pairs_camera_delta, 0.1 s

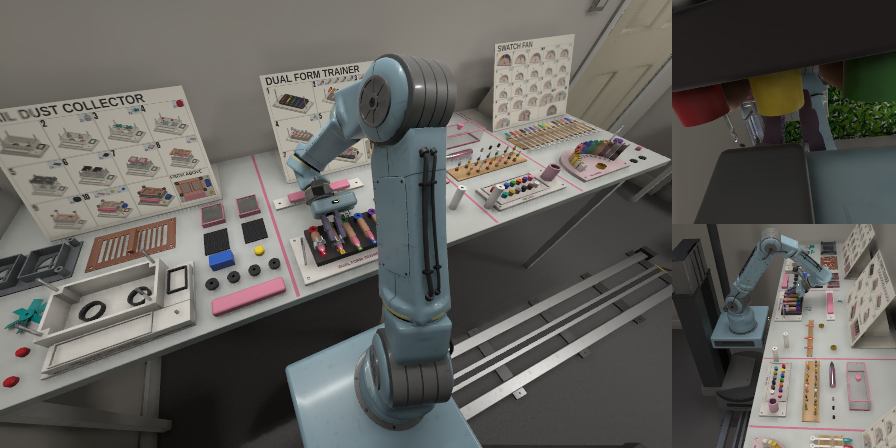R -5 27 558, 34 91 -24, 92 -27 27, 14. Base. Camera 501, 0 -66 -75

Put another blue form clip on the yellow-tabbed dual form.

position x=+0 y=-1 z=-1 rotation rx=+0.0 ry=+0.4 rz=-0.3 grip=+10 | base forward=+0 left=+0 turn_left=+0.0
